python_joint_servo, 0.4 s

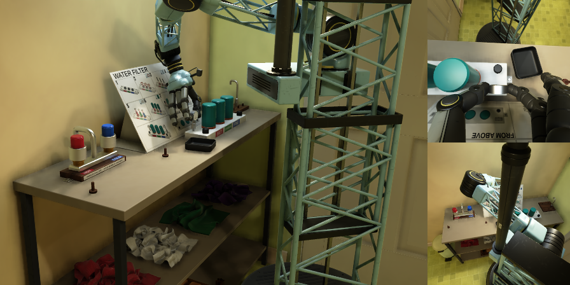R joints -96 72 -65 111 -121 -79 41, 365 379 948, -33 -31 -89, -73 68 3, 32, tips 0 -29 175, 30 95 177, 0 26 177, -30 95 177. Torso joints 638. Camera -1373 762 1400, 92 -25 -30, -25 -97 3
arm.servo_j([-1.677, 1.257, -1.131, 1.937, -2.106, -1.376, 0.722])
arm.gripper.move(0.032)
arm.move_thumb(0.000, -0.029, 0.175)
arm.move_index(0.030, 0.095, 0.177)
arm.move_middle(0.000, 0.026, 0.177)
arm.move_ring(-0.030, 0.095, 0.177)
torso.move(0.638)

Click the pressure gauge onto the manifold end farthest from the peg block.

arm.servo_j([-1.674, 1.261, -1.125, 1.935, -2.100, -1.372, 0.721])
arm.gripper.move(0.017)
arm.move_thumb(0.000, -0.003, 0.164)
arm.move_index(0.030, 0.095, 0.176)
arm.move_middle(0.000, -0.015, 0.157)
arm.move_ring(-0.030, 0.095, 0.176)
